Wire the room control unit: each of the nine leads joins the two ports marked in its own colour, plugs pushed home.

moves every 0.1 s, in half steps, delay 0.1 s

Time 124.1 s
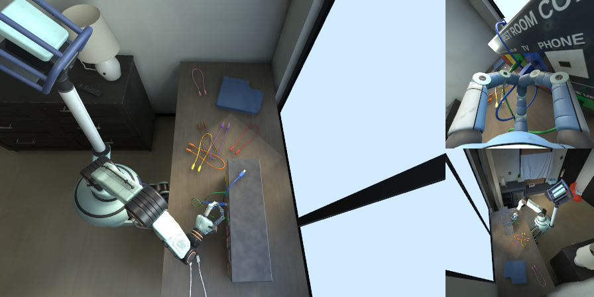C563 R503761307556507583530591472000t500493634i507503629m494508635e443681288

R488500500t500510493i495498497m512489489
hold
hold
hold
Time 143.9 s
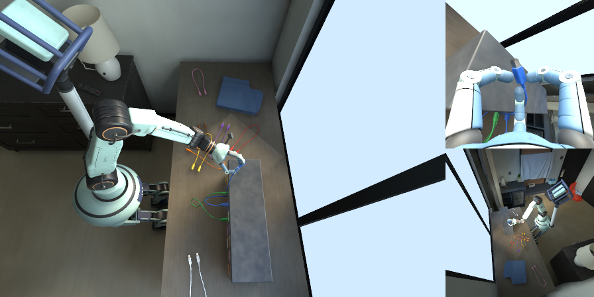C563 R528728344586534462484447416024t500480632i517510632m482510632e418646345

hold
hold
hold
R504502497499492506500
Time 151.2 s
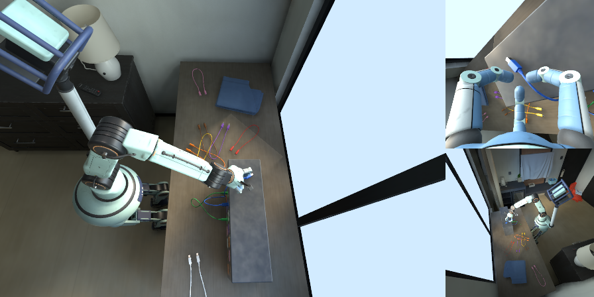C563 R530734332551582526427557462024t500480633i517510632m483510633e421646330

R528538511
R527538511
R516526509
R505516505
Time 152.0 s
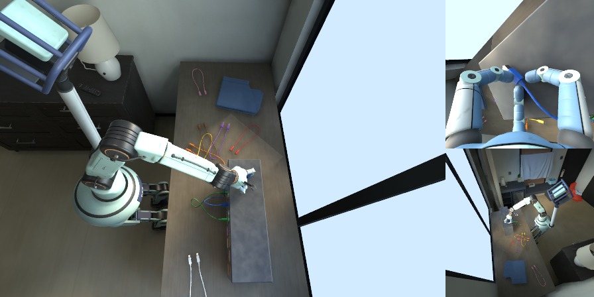C563 R534741334551582526427557462022t500480632i517508632m483507632e427650330

Ri496499501
Ri494499500m506499500
Ri494499500
Ri494499499m506499499
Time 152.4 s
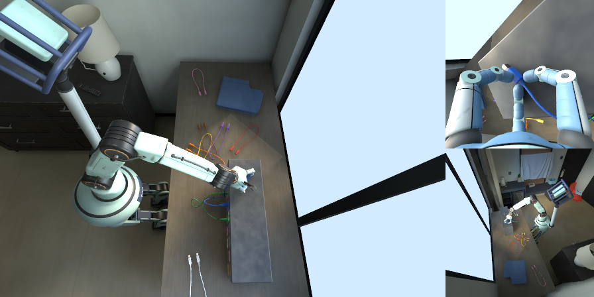C563 R534741334550582526427557462017t500480632i514506633m486505633e427650330

Ri494499499m506499499
Ri494499500m506499500
Ri497500500
Rt500503499i495499497m504500497
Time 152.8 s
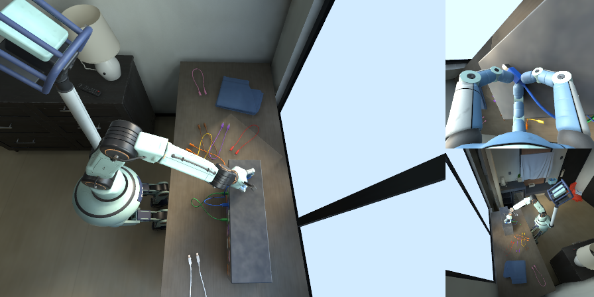C563 R534741334551582526427557462013t500480632i511504634m489504634e427650330

Rt500504498i494499495m505500495
R502504502m505500496
R502498502
R502490502t500502500i495499497
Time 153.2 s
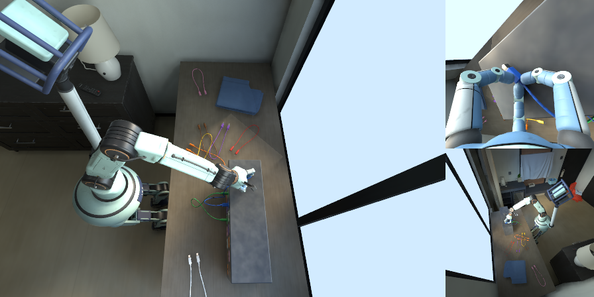C563 R535741334551582526427557462010t500483631i510505632m490504631e427650330

R502482502
R500478500t500502500i495498498m505498498
R500480500i494498497m506497497
R500482500t500503499i493497496m507497496
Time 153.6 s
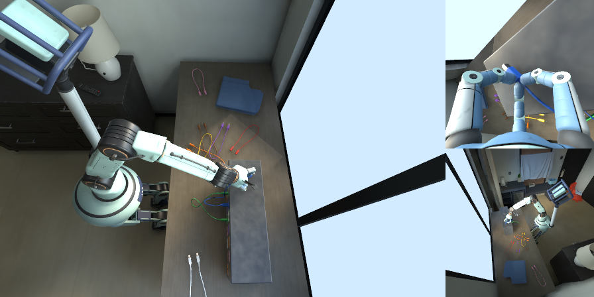C563 R535737334551582526427557462008t500484631i509504632m491504632e426649330

R500486500t500504499i492496495m508496495
R500492500i491496494m509496494
Rt500504499i490496494m510496494
Rt500504498i489495493m511495493
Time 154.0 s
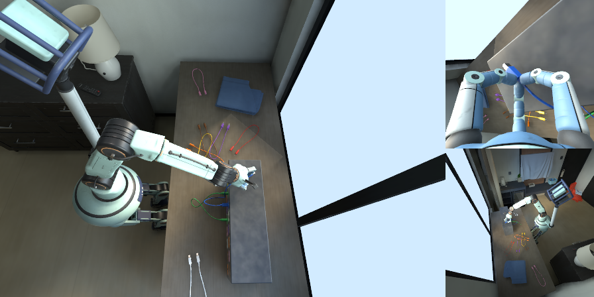C563 R535735334551582526427557462006t500487630i509504632m491504632e425648330

Rt500504498i488495492m512495492
Rt500505498i487494491m513494491
R498498500500500498500t500505498i486494490m514494490
R486492499494500491500t500504499i485495489m514495489
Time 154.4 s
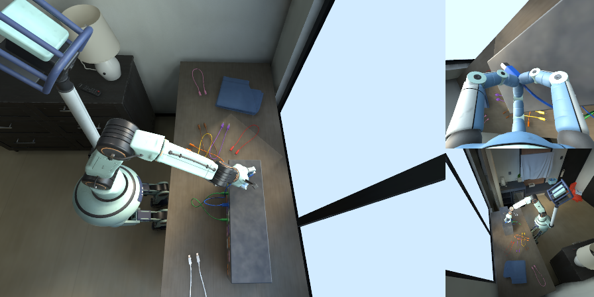C563 R535735334551582526427557462002t500490628i509502633m491502633e425648330

R473486497487502484500i485495489m515495489
R460484495478502478500t500504499
R455486496473502476500
R453490497471502477500i485494489
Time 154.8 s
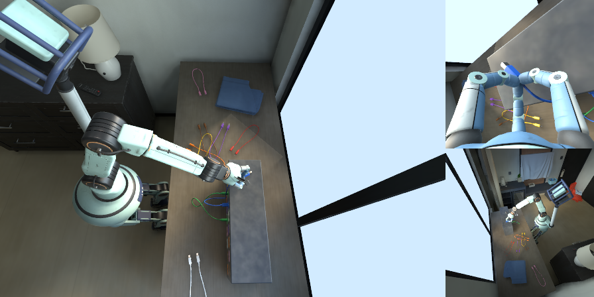C563 R527732333564576514436562454001t500491629i509502633m491502633e413642333

R452494495469504477500
R453500497469504477500
R453506499468504480500t500504498i484494488m516494488
R455510496468504482500
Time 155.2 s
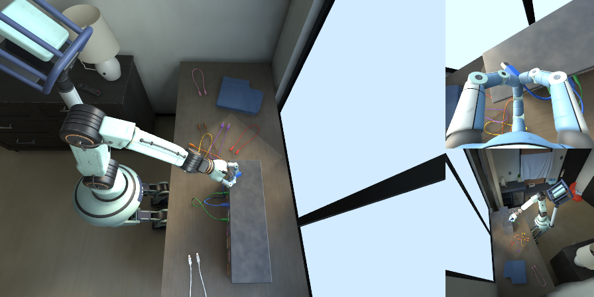C563 R518731332576565495445560442001t500491629i508502633m491501633e401638335

R455512496466506482500
R457514500466508482500
R456514504465510484500
R459512508465512486500
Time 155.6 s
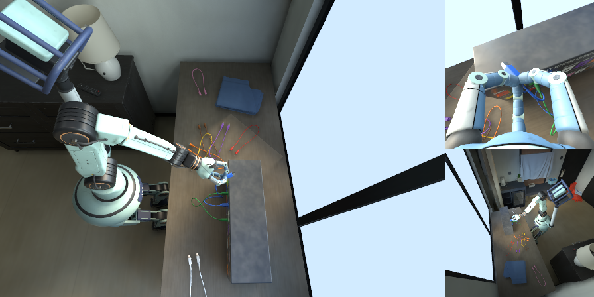C563 R508733332583551476449551431001t500491629i508501634m491501634e399638337

R461512509465512488500
R466516512464514490500
R470518514464516492500
R474522515464516494500
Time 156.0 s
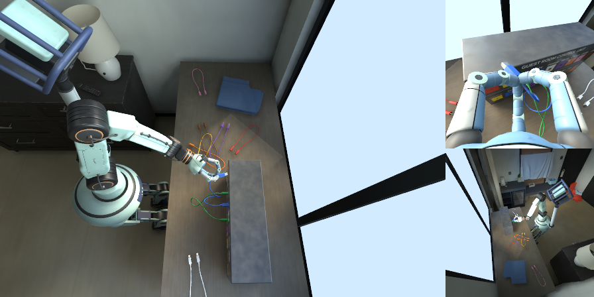C563 R500736334582536456445536425001t500491629i508501634m491501634e407640342

R481524516466516494500
R485528517464518494500
R490534514465518496500
R496538509465518496500
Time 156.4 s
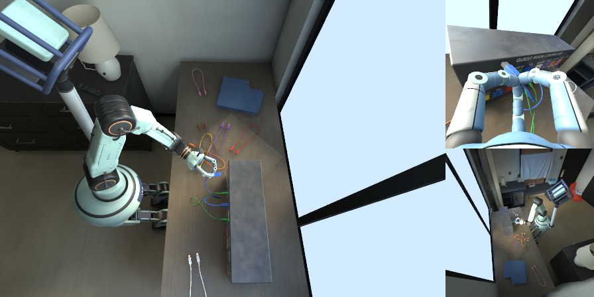C563 R497741336578522441437520425001t500491629i508501634m491501634e418647351

R501540504467518496500
R506552499467516496500
R507566495469516496500
R507586493477510498500
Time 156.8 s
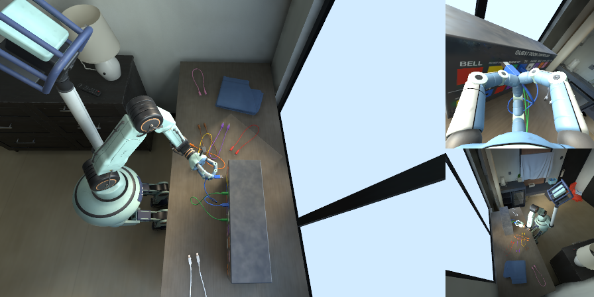C563 R497751336569503428428504431001t500491629i508501634m491501634e434663364

R505600495490504500500
R504604497
R504598499500500500500
R504584499
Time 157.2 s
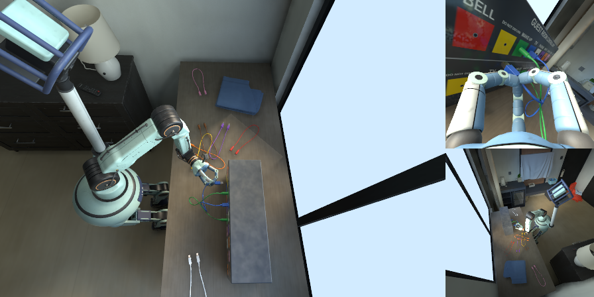C563 R498772335567497425425499433001t500491629i508501634m491501634e449685372

R504566501
R506550501t500505498
R506534501
R504516499
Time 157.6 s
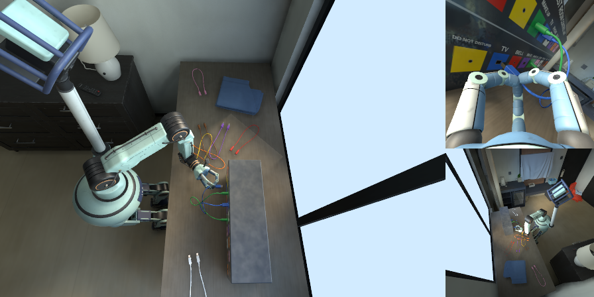C563 R499786335566497425425499434001t500491630i508501634m491501634e455702375

Rt500505497m517494488
R500500500
hold
Ri483494487
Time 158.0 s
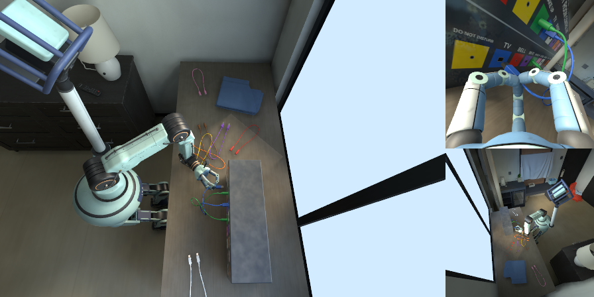C563 R500787335567497425425499433001t500491630i508501634m492501634e455702375

hold
Rm517494487
Rt500506497
hold
R506502497506500499500
R509502494510500498500
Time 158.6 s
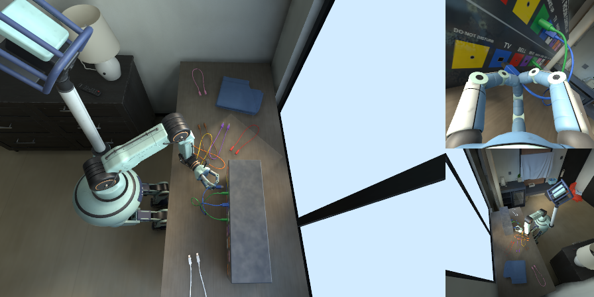C563 R500787335567498426426499433001t500492630i508501634m492501634e455702375

R513502492512500498500
R513502494512502498500
R511502496
R510502498502500500500
